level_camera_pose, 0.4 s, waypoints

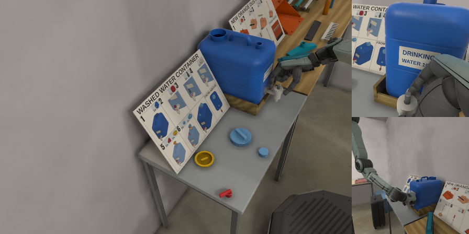R 362 841 953, -42 83 -35, -81 -17 56, 28, tips 20 23 149, 20 88 150, 8 52 89, -14 48 79. Camera 935, -7 71 70, 99 10 0
R590710488458583465419483556028t500500500i500500500m500500500r500500500

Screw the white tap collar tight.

R591710488461585464415482550020t500502500i501490500m500500499
